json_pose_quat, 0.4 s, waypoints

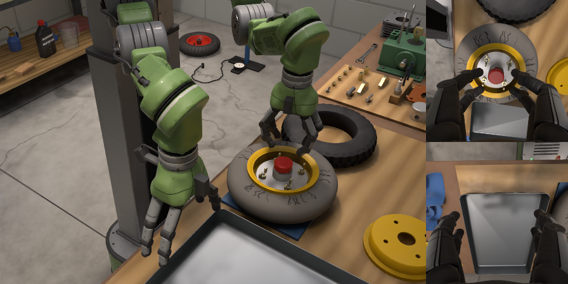R 424 -471 974, 0 0 -100, 0 100 0, 126, tips 18 -74 147, 18 74 147, -18 74 147, -18 -74 147. L 458 -143 964, 0 1 -100, 99 15 0, 48, tips 18 32 147, 18 -32 146, -18 -32 146, -18 32 146. Base. Camera 770 -876 1566, -45 65 -61, 82 57 0
{"right": {"position": [0.424, -0.471, 0.974], "rotation": [0.002, 0.000, 1.000, 0.002], "gripper": 0.126, "thumb": [0.018, -0.074, 0.147], "index": [0.018, 0.074, 0.147], "middle": [-0.018, 0.074, 0.147], "ring": [-0.018, -0.074, 0.147]}, "left": {"position": [0.458, -0.143, 0.964], "rotation": [0.005, -0.651, -0.759, -0.003], "gripper": 0.048, "thumb": [0.018, 0.032, 0.147], "index": [0.018, -0.032, 0.146], "middle": [-0.018, -0.032, 0.146], "ring": [-0.018, 0.032, 0.146]}, "base": [0.000, 0.000, 0.000]}

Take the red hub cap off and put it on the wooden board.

{"right": {"position": [0.425, -0.470, 0.974], "rotation": [0.000, 0.000, 1.000, 0.000]}, "left": {"position": [0.458, -0.161, 0.964], "rotation": [0.001, -0.713, -0.701, -0.001], "thumb": [0.018, 0.032, 0.146]}}
